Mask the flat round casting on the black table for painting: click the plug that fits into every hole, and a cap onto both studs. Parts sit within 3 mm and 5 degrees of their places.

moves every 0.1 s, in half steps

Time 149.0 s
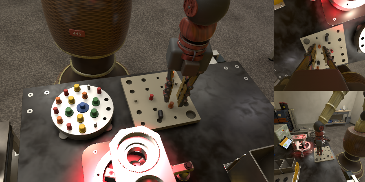C550 R535623351500600500400500499025e499478412

R497498503499500498500
hold
hold
hold
R497506500
R497512500
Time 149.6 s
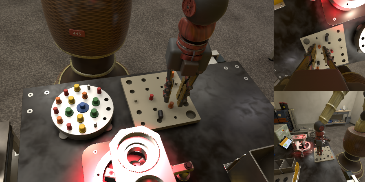C550 R535624351500600500400500499025e498478412

R496512501
R497504500
R498506501
R498510501
R498512504
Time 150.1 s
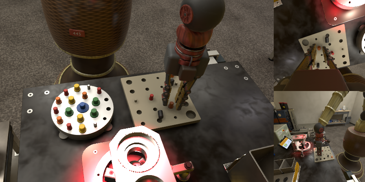C550 R535627350500600500400500499025e499480410

R497510503500500500476
R497506503
R498502501
hold
hold
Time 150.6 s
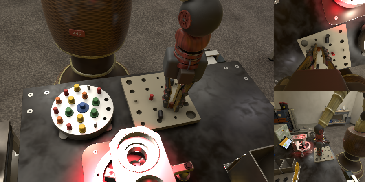C550 R535630350500600500400500499013e500482409

hold
hold
hold
hold
R498476501
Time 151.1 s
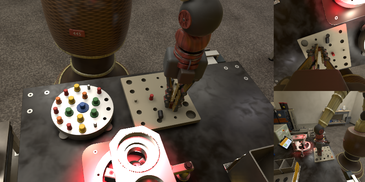C550 R535630350500600500400500499009e500482409

R498456501
R493434501
R480430504500504500500
R454444502500508500500
R426466502500512500500
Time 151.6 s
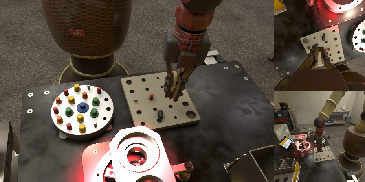C550 R531616351500600499400500502009e494473415

R406486500500514500500
R396492501501516502500
R393496504501516502500
R395496502501514502500
R399498504500514503500
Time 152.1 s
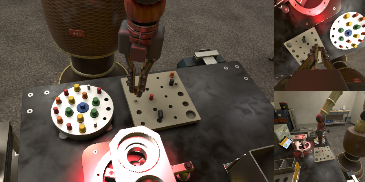C550 R506615351501600500401501515009e481468416

R406502503500514503500
R424506503498514501500
R444508502498512501500
R469506503
R486502502
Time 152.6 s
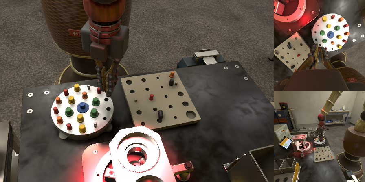C550 R489617351500600500403500525009e473467416

hold
hold
hold
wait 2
R498504501
R498514501
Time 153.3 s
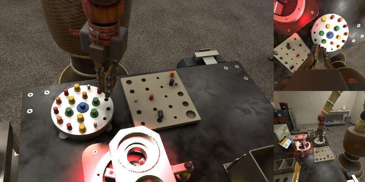C550 R489618351500600500403500525009e473467415

R498522501
R498524501
R498520501
R498514501
R498510501
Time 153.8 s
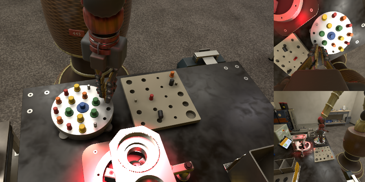C550 R489624351500600500403500525009e474470412

R497510503
R497510503
R498508501
R500506503
R500508503
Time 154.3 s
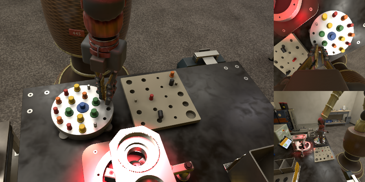C550 R489626351500600499403500525009e474472411

hold
R498506501502502499500
R498500501
R500492503
hold
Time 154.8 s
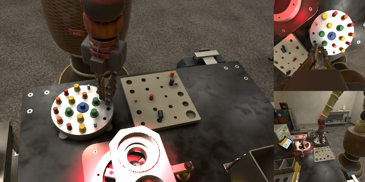C550 R489626351500600500403500526009e474472411

R500490503
hold
hold
R498492501500500500510
R498492501500500500508
hold
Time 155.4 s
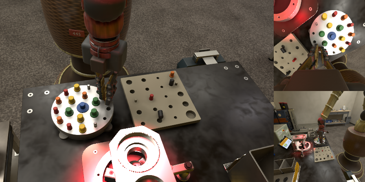C550 R489626351499600500403499526009e474472411

hold
hold
hold
R498500504
hold
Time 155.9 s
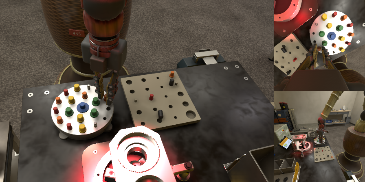C550 R489625351500600500403500526017e474472411

hold
hold
R498484501
R500472503500498500507
R508464506
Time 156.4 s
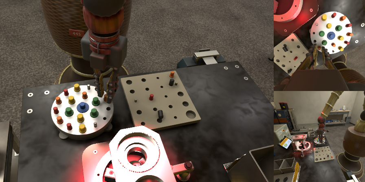C550 R489622351500600500403500525017e474470412

R519468516500496500500
R542476528500494500500
R565488542500490500500
R582496554502488499500
R589496556502488499500
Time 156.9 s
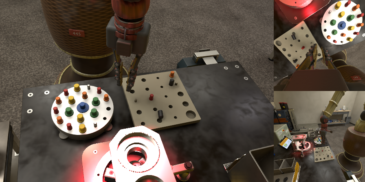C550 R503619360500600500402500518017e480467418

R589496556500488497500
R589498559499488498500
R587496557502488499500
R587496557502488499500
R585500554500488497500
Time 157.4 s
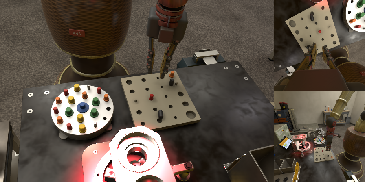C550 R526619374499600500400499507024e491466425

R578508552500488497500
R562514542502488499500
R544520531502490499500
R524516516
R509508508500498497500
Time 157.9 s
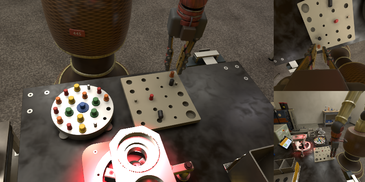C550 R539623382499600500400499500024e500469428

hold
hold
hold
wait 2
R498506501
R498512501
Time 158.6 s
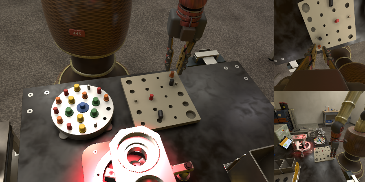C550 R539624382500600500400500500024e500469428

R498512501
R500506500
R498506501
R498510501
R498512501
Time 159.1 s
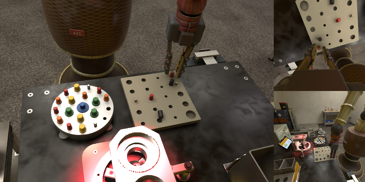C550 R539627382500600500400500500024e502471426

R498510501500500500476
R500506503
hold
hold
hold
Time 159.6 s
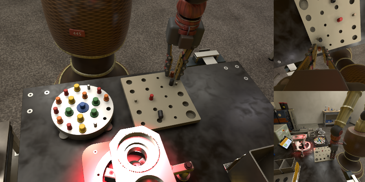C550 R539629382500600500400500500017e503473425

hold
hold
R498498501
hold
hold
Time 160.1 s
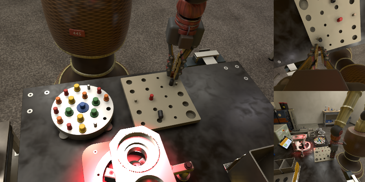C550 R539629382500600500400500500009e503473425

R498478501
R497456500
R495434497
R485430492500498500500
R462444474500494500500
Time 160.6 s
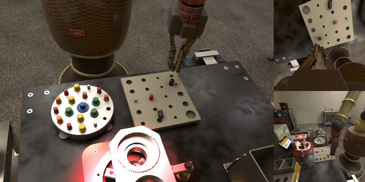C550 R538619381500600500400500499009e498466430

R440464454500490500500
R422484438501488502500
R412494430500488503500
R409498430498488501500
R409496430498486501500
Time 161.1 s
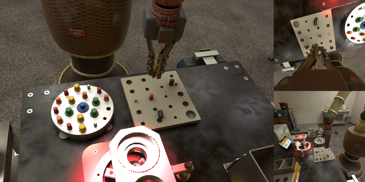C550 R519615366501600501401501489009e487465424

R409496430498486501500
R409498430498488501500
R412500433498488501500
R417502436497488503500
R435508450497488503500
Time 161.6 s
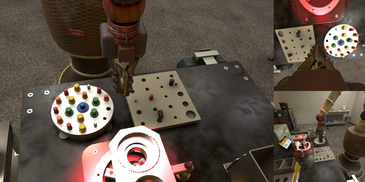C550 R497615348501600501402501478009e477468414

R453510463498490501500
R475508482
R488500492498498501500
hold
hold
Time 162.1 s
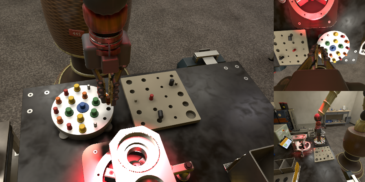C550 R491617343500600500403500474009e474470411

R500498503
hold
hold
hold
R498504501
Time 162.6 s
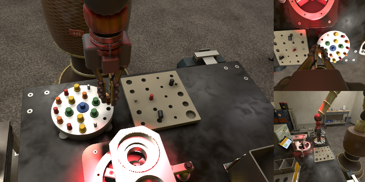C550 R491617343500600500403500474009e474470411

R498514501
R498524501
R498524501
R500520503
R498514504
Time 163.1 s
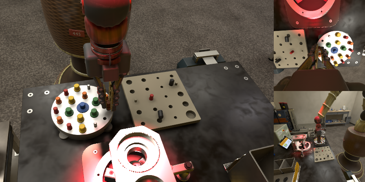C550 R491623343500600500403500474009e475473408

R498510501
R498510501
R498510501
R498508501
R498508501
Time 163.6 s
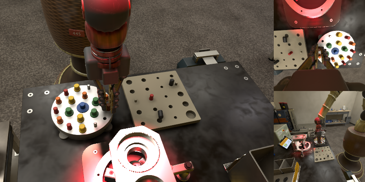C550 R491625343500600500403500474009e475475407

R498510501
hold
R498508501
R498502501
R498496501
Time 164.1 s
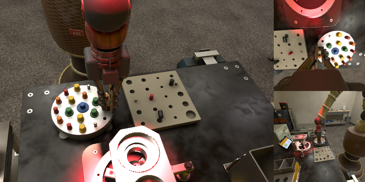C550 R491625343500600500403500474009e475475406

R498494501
hold
hold
hold
R498492501
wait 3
R498492501500500500510
R498494501500500500508
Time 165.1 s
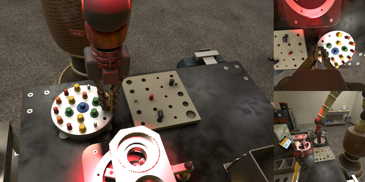C550 R491625343500600500403500474009e475475407

hold
hold
hold
hold
hold
hold
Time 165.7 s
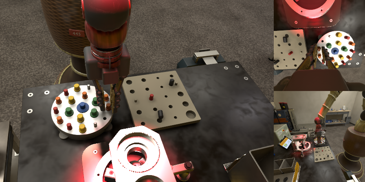C550 R491625343500600500403500474017e475475407

hold
R500486503500500500507
R500474503500498500500
R501466502500494500500
R504468505500488500500
R512480508500476500500
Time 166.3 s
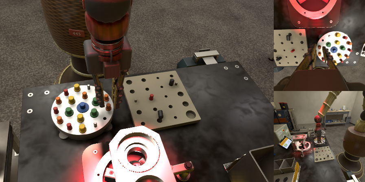C550 R491620343500600500405500470024e475472409

R517490511500466500500
R520496512500460500500
R520496512500458500500
R523496512500458500500
R522496513500460500500
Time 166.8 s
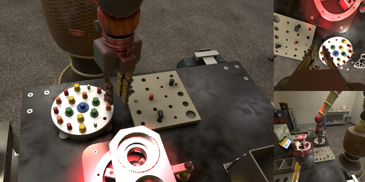C550 R497619346500600500420500440024e478471411

R523496512499460498500
R523496512499458498500
R523496512500458500500
R522498513500460500500
R523498512502460499500
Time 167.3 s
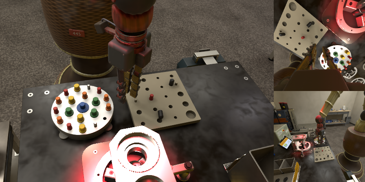C550 R503619348500600500447500415024e481470413

R522496513502460499500
R523496512500460500500
R522496513500458500500
R523496512500458500500
R523496512499460498500
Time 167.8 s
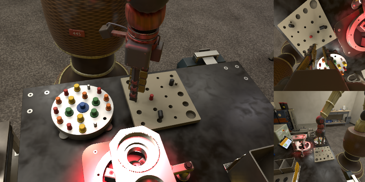C550 R509619351499600500480500402024e484470414

R523498512499460498500
R522496513500460500500
R522496513500458500500
R523496512500458500500
R523498512500460500500
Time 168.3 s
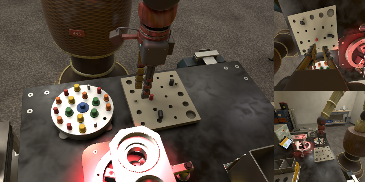C550 R515619353500600500517500401024e487470415

R523496512502460499500
R520500512502460499500
R519506510499460498500
R516514510499464498500
R511518509500470500500
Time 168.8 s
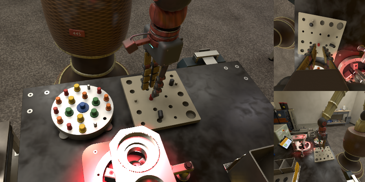C550 R521621356500600500549500413024e490471416

R504514505500482500500
R501506502
R500500503499498498500
hold
hold
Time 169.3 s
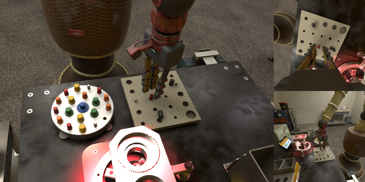C550 R521623356500600500557500418024e491473415

hold
hold
R500504503
R501512504
R501512504
R500506503
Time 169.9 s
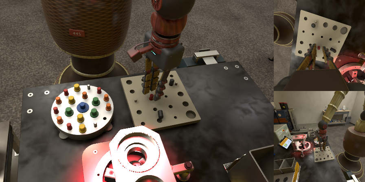C550 R522626357500600500557500418024e492474414

R497506503
R497512503
R498514501
R498510501500500500476
R500504503
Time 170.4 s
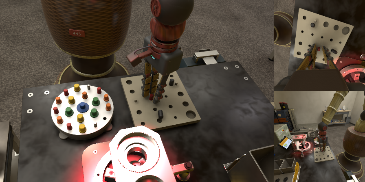C550 R522629356500600500557500418024e493476412

R500500503
hold
hold
hold
hold
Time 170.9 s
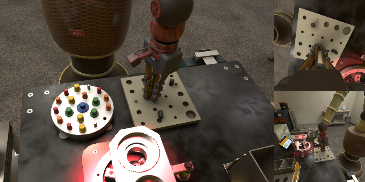C550 R522629357500600500557500418009e493477412

hold
R498496501
hold
hold
R498478501
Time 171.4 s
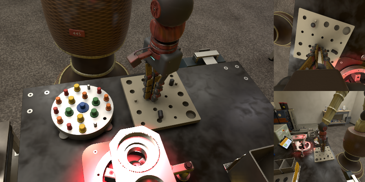C550 R522629357500600500557500418008e493477412

R498456501
R497434500500504500500
R492428499500508500500
R481442490500518500500
R472464482503530500500
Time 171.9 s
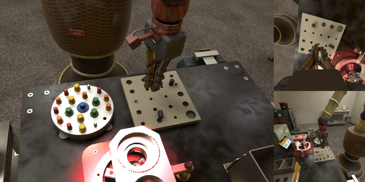C550 R520616356500600499551499414008e489469418

R464486478503538500500
R461494475500538500500
R461496475498538501500
R461494475498540501500
R459496477500540500500
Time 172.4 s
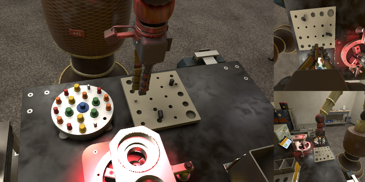C550 R511614349500600500520500402008e484469415

R459496477500540500500
R459498477500540500500
R461496475498538501500
R459498477498538501500
R459496477498540501500
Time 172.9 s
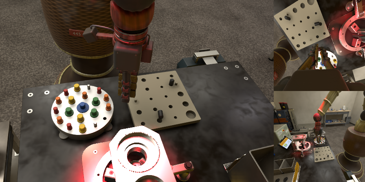C550 R501615343500600500485500401008e479470412

R459496477500540500500
R462496477500540500500
R462500477500538500500
R465502480498538501500
R470504483498534501500
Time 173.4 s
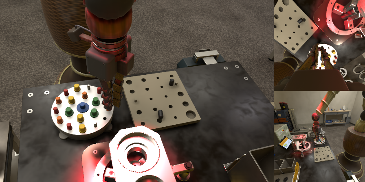C550 R492615337500600500452500412008e475472408

R478506490498528501500
R488506495500516500500
R494502500500508500500
hold
R498496501
